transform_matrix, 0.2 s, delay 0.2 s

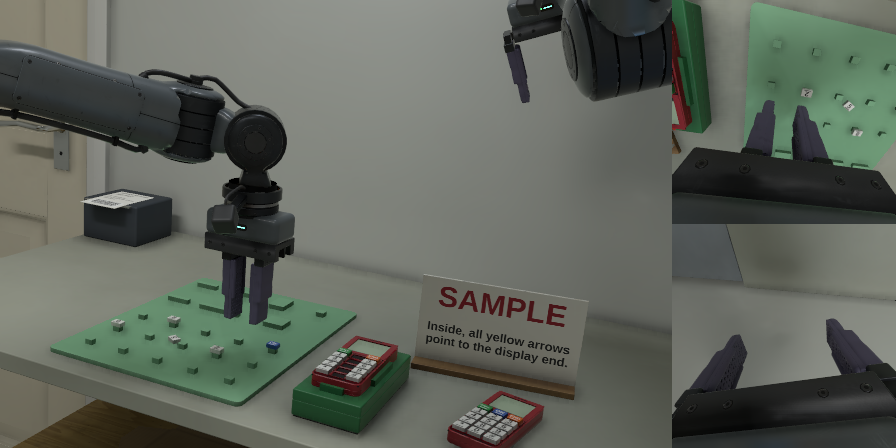R 595 -187 364, 30 -30 -91, -11 93 -34, 94. L 284 102 71, 0 0 -100, 0 100 0, 24. Base. Camera -502 -337 406, 90 38 -24, 40 -91 8
right matrix: -0.949 -0.106 0.298 0.595 -0.198 0.934 -0.297 -0.187 -0.247 -0.340 -0.907 0.364; gripper: 0.094
left matrix: -1.000 0.000 0.001 0.284 0.000 1.000 -0.001 0.102 -0.001 -0.001 -1.000 0.071; gripper: 0.024
base: 0.000 0.000 0.000

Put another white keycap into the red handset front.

right matrix: -0.949 -0.106 0.298 0.595 -0.198 0.934 -0.297 -0.187 -0.247 -0.341 -0.907 0.364
left matrix: -1.000 -0.001 0.000 0.281 -0.001 1.000 0.003 0.206 0.000 0.003 -1.000 0.065
